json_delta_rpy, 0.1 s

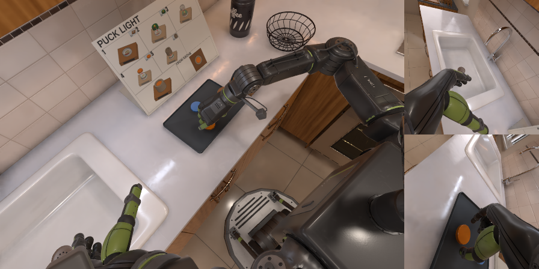R 481 43 34, 34 0 -94, 1 100 0, 39, tips 15 10 124, 15 83 125, 6 44 74, -10 40 66, -21 39 60. L 305 376 350, 80 -19 -56, 0 -95 32, 96, tips 15 12 123, 21 -106 124, 4 -106 125, -13 -107 122, -28 -104 102. Base. Camera 183 267 684, 38 -24 -90, -62 -78 -5

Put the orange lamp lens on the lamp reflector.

{"right": {"position": {"x": 1.0, "y": 0.5, "z": -5.2}, "rotation": {"roll": 0.3, "pitch": -0.4, "yaw": -0.5}, "grip": 0.36, "thumb": {"thumb_x": 0.9, "thumb_y": 5.2, "thumb_z": 0.0}, "index": {"index_x": 0.1, "index_y": -5.8, "index_z": 0.0}}}
